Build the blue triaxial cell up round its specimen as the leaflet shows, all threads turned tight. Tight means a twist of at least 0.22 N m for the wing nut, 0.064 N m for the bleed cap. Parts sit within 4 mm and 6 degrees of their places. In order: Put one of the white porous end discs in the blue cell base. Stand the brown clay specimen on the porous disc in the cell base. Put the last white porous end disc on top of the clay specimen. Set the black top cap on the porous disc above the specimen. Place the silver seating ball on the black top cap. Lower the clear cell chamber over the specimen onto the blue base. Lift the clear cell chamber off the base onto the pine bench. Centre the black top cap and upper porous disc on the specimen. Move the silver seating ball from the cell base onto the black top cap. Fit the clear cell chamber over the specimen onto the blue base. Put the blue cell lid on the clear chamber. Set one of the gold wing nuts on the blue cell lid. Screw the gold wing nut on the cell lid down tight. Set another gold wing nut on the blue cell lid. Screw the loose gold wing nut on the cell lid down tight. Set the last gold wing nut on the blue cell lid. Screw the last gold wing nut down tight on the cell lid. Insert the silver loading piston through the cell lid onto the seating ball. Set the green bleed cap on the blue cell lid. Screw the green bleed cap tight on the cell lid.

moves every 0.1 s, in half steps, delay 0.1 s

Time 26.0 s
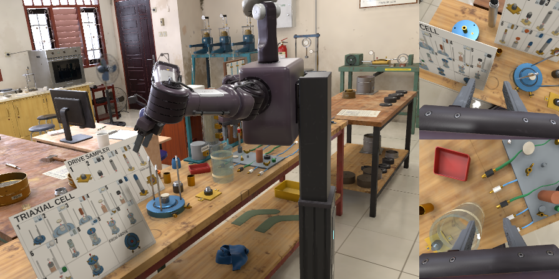C516 R520644728496600507588500547050e594559712 L431599572454587520539500592050e470544486

R580538558500524500500e546512482
R579540555500524500500e537506482
R582540554500524500500e533510482
R579540555500522500500
R579540552500522500500
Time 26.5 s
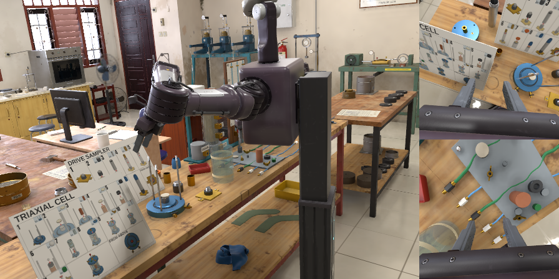C516 R544656746498600507597500524050e605563706 L431599572454587520539500592050e470544486

R576538549500522500500
R563530539503518499500
R546522528503512499500
R525510513500508500500
hold
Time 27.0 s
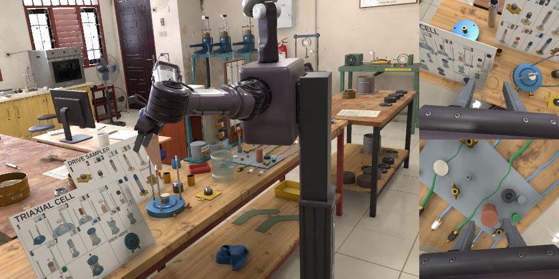C516 R557663754499600507599500511050e607563705 L431599572454587520539500592050e470544486

R501498498
hold
R502500496
R499516497
R499532497
R499536497
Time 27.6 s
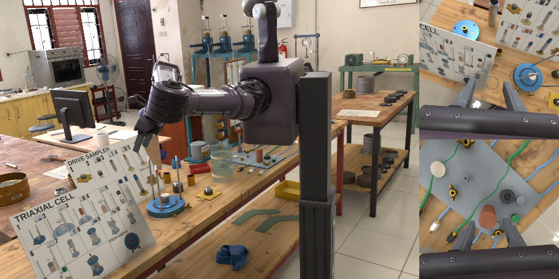C516 R557666754499600507599500511050e605562706 L431599572454587520539500592050e470544486

R500534500502498501500
R501528498
R502520496e481490514
Re484490509
R499502497
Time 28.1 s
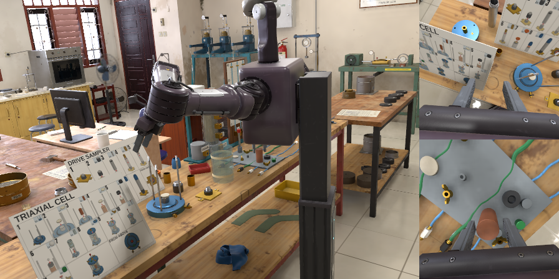C516 R557674754499600507599500512050e601560708 L431599572454587520539500592050e470544486

hold
R501498498500500500485
hold
hold
hold
hold
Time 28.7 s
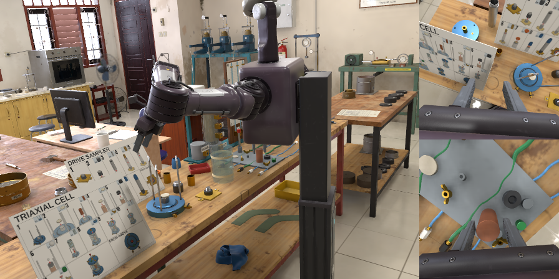C516 R556674755499600507599500512039e601560708 L431599572454587520539500592050e470544486

hold
hold
R502498496500500500496
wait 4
R500496496
R498496495
hold
hold
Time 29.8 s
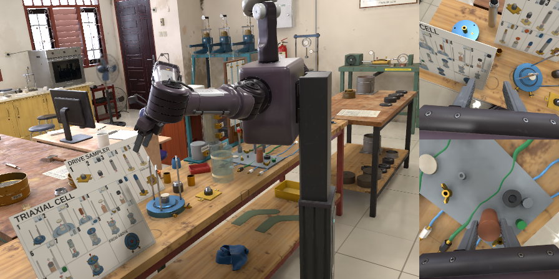C516 R556674754499600507599500512038e601560708 L431599572454587520539500592050e470544486

hold
R497468496
R490436492500498500500
R471420482500492500500
R449418472500486500500
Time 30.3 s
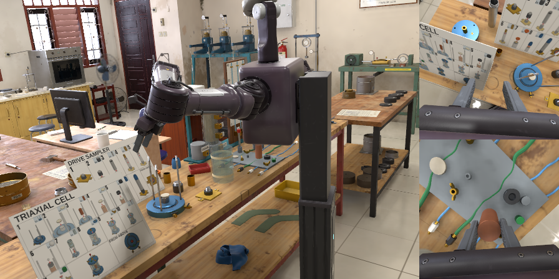C516 R553663753498600507599500515038e605560706 L431599572454587520539500592050e470544486

R431424464500482500500
R420434458500480500500
R417440459500480500500
R418440457500480500500
R419440456500478500500
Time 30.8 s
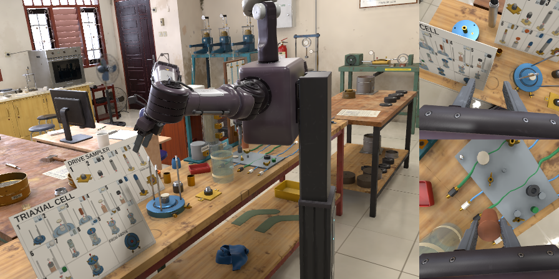C516 R532645742497600507595500533038e599559709 L430599572454587520539500592050e470544486

R423442458500480500500
R444456469500486500500
R468474480500492500500
R481484485500494500500
R482484488500494500500
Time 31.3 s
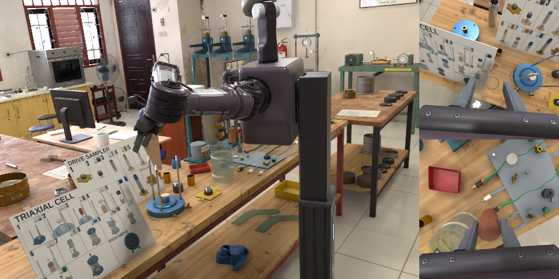C516 R518636735497600507590500544038e591557713 L431599572454587520539500592050e470544486

R482484488499494502500e481494506
R482484488499494502500e481480506 Le500498500
R480482487500494500500
R473476483502494501500
R452470467502488501500
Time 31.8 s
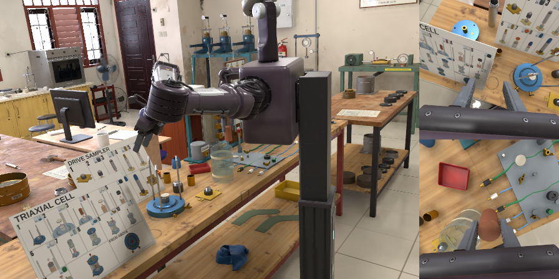C516 R512632732496600506587501549038e586554714 L431599572454587520539500592050e470543486

R430470448500480500500e431454510
R418476434500476500500
R417486427500474500500
R423496421500474500500e413458496
R426500418500474500500e412462490
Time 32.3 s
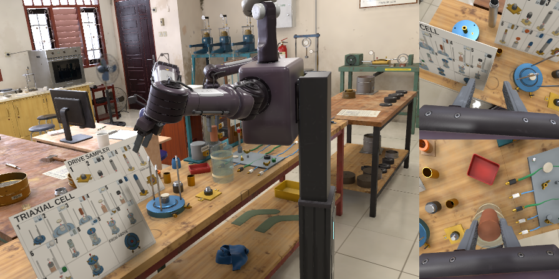C516 R491628715495600505574500567038e566542715 L430599572454587520539500592050e470544486

R433502415499474502500e414476487
R436506412499476502500e416484483
R439500412499476502500e419480478
R443490409500476500500
R443480409500476500500
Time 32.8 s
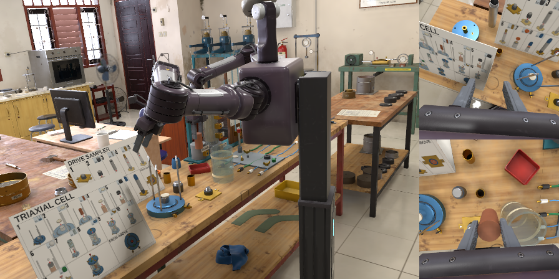C516 R471628688494600504554500584038e544536710 L431599571454587520539500592050e470543486

R443478409499476502500
R445476408499474502500
R446476411500474500500e426480448
R446478411500476500500e427480442
R444476410499476502500
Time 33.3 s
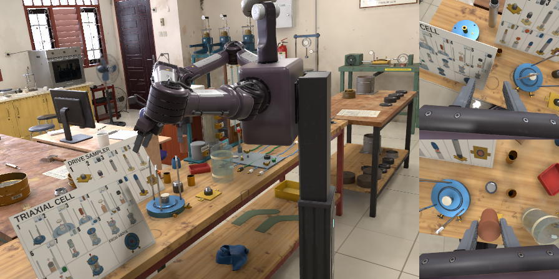C516 R457622666494600503535500594038e524531697 L431599571454587520539500592050e470544486

R445476408499476502500
R446478411500476500500
R446478411500476500500
R449478415499476502500
R459480429499480502500
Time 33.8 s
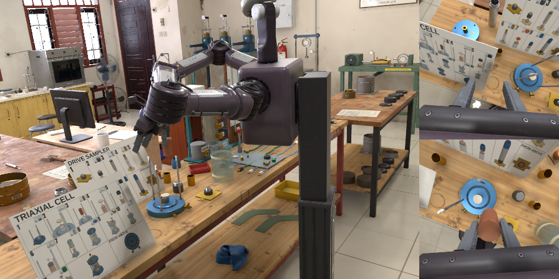C516 R441617641493600501512500599038e508529678 L430599571454587520539500592050e470544486

R471484450499486502500
R487490474
R498496495500498500500
hold
hold
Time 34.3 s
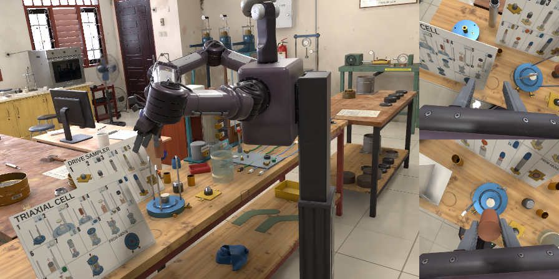C516 R437615634493600500506500600038e504529671 L430599571454587520539500592050e470544486

hold
hold
R505498503
R507498504
hold
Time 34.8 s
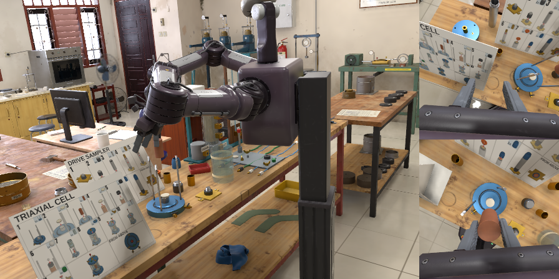C516 R437615634493600500506500600038e504529672 L430599571454587520539499592050e470544486

hold
hold
hold
R504522502499500502500
R503550504e489522499
R503572504
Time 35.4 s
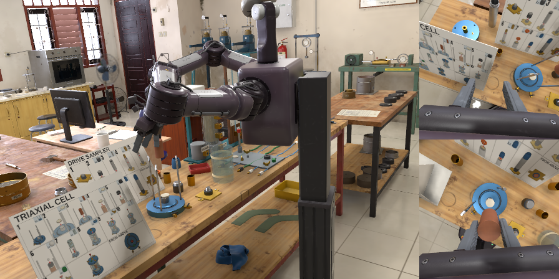C516 R437619634493600500506501600038e503531672 L430599571454587520539499592050e470544486

R502582501
R504588500
R504586500
R504584500501500503500
R504580500
